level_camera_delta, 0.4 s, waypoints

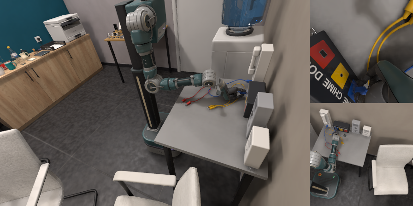R 393 583 678, 100 8 2, -8 100 4, 4, tips 14 34 124, 15 62 125, 6 43 69, -10 41 61, -22 40 56. Base. Camera 624, -11 64 76, 99 17 0

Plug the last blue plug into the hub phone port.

R478502516497500499504t501496501i500501500m500500503r500500503l501500506 B499500499
